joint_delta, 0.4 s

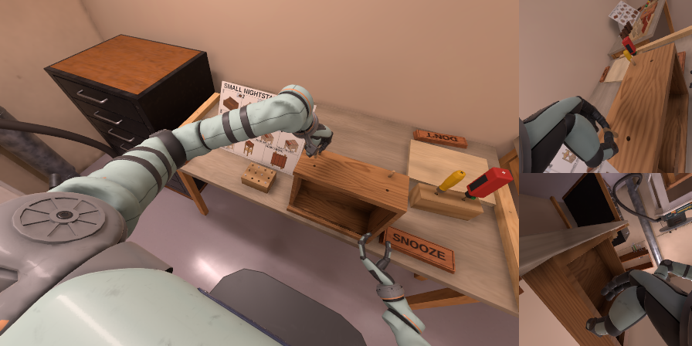R joints 0 23 -29 71 -18 57 -93, 429 -174 820, 96 2 28, -2 100 2, 42, tips 13 12 105, 17 67 106, 3 67 106. L joints 52 39 -41 107 74 -92 60, 502 77 1017, 0 -3 -100, -87 50 -1, 0, tips 14 -28 90, 16 -46 91, 6 -37 58. Torso joints 318. Base. Head 27 50. Camera 89 34 1440, 53 29 -80, 45 -89 -3

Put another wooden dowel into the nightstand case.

R500500500500500500500501t500500500i500500500m500501500 L477485490489461529488499t500498499i500502499m500500500 B500500500 E500500
